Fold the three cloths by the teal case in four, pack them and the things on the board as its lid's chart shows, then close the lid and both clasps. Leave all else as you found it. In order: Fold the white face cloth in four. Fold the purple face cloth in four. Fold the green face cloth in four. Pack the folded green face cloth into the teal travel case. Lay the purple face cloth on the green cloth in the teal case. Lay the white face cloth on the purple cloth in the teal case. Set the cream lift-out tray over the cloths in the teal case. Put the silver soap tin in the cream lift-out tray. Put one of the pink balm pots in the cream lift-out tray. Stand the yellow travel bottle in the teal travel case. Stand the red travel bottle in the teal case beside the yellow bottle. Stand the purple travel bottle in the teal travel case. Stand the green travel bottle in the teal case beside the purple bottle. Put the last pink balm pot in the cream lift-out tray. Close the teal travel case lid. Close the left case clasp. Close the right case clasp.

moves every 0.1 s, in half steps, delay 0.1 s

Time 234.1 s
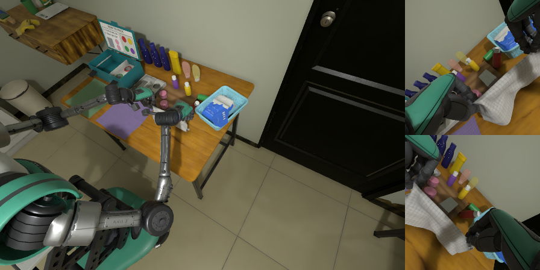C560 R464680374504599514528485595000t515544625i521552626m503549625r488547622l472549610e450663267 L426678395510599511436515425000t514463625i523450626m505449626r487453622l472451609e324658367

R481530464519500495500 L479530463514500488500
R481530464519500495500 L481530464516500487500
R481530464518500494500 L481530464516500487500
R481530464518500494500 L479530463514502488500
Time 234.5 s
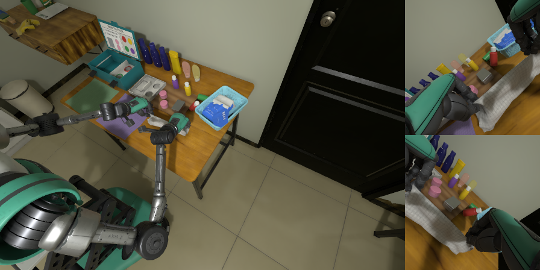C560 R460686367508596528528471592000t515544625i521552626m503549625r488547622l472549610e446667251 L422684388519596522438529427000t514463625i523450626m505449626r487453622l472451609e315665364

R483530464520500493500 L480530465514502488500
R483532464520500493500 L479532467516500487500
R482532466518500494500 L480532465516500487500i496521490
R482530466518500494500 L480530465514500487500e465518481
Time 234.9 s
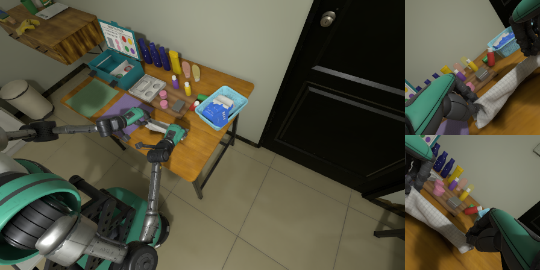C560 R456692360512591541526458587000t515544625i521552626m503549625r488547622l472549610e438670237 L419691381527591532441542431000t514463625i523450626m505449626r487453622l472451609e307670360

R481530464518500494500 L481528464514500487500
R481530462516500494500 L479528463513500490500
R481528464513500495500 L481528464510500491500
R484522471510500498500t505535481 L484522471508500492500
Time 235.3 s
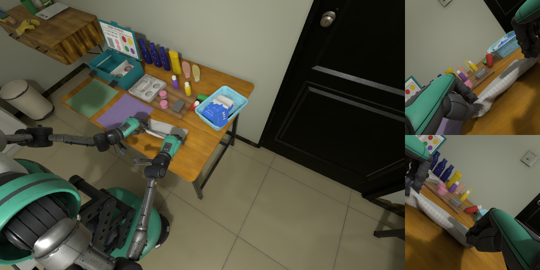C560 R452698352516584552524446580000t515544625i521552626m503549625r488547622l472549610e425671224 L414697373535584541445554436000t514463625i521450626m505449626r487453622l472451609e299675354

R490514478507500499500 L487516479505500493500
R494508489 L492508488
L498502495
hold
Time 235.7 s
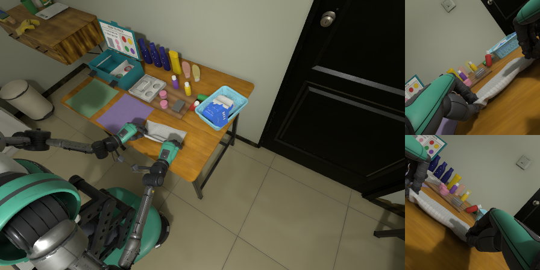C560 R450700349517582555524443579000t515544625i521552626m503549625r488547622l472549610e421671221 L413699370538582543447558438000t514463625i521450626m505449626r487453622l472451609e296677352

hold
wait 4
R498502495 L493502491
R495504491 L488504482
R495502491 L489502485
